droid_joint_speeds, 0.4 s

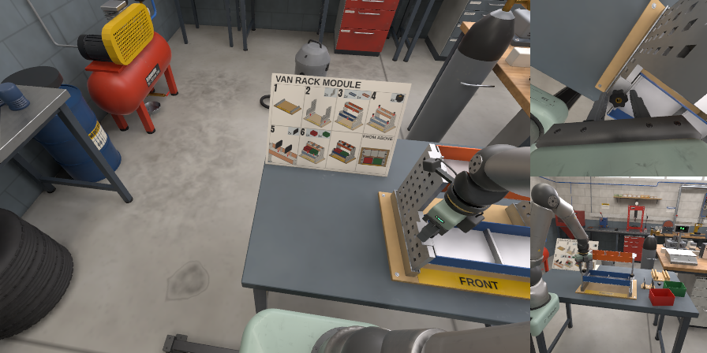R joints 100 19 77 132 -25 46 134, 335 -178 137, 0 0 -100, 65 -76 0, 40. Torso joints 589. Base. Camera 8 161 682, 62 9 -78, 14 -99 0

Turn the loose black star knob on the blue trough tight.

[0.15, 0.50, 0.39, 0.00, -0.58, 0.29, -1.51, 0.63, -0.002, 0.000, 0.000, 0.000]
